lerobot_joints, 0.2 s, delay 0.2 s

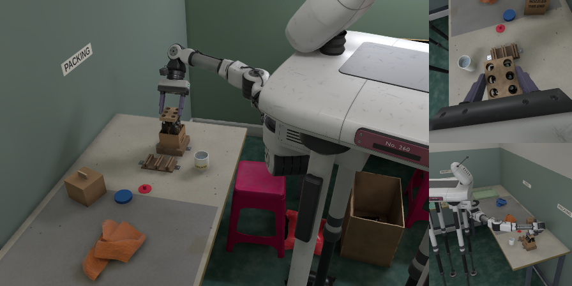R joints 54 94 -91 52 132 -106 74, 787 -185 163, -22 60 -77, 94 34 0, 62. Torso joints 614. Base. Camera -57 791 915, 45 -68 -57, -84 -54 -2
{"j1.pos": 54.2, "j2.pos": 94.2, "j3.pos": -90.8, "j4.pos": 52.1, "j5.pos": 131.8, "j6.pos": -105.7, "j7.pos": 73.9, "grip.pos": 56, "t1.pos": 614.1, "forward.pos": 0.0, "left.pos": 0.0, "turn_left.pos": 0.0}

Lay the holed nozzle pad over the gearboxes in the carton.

{"j1.pos": 54.3, "j2.pos": 92.9, "j3.pos": -91.1, "j4.pos": 52.4, "j5.pos": 130.8, "j6.pos": -104.8, "j7.pos": 73.4, "grip.pos": 55, "t1.pos": 614.1, "forward.pos": 0.0, "left.pos": 0.0, "turn_left.pos": 0.0}
